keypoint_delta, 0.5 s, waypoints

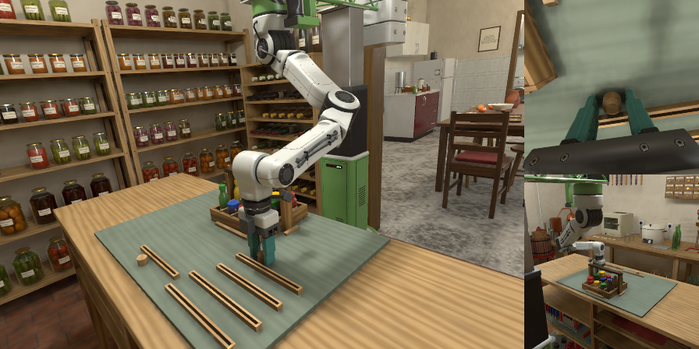R -36 401 636, 0 100 0, 68 0 -74, 41. Base. Camera 430, -3 29 96, 100 9 0

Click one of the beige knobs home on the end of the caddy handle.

R501500500526500470472500529 B500500500
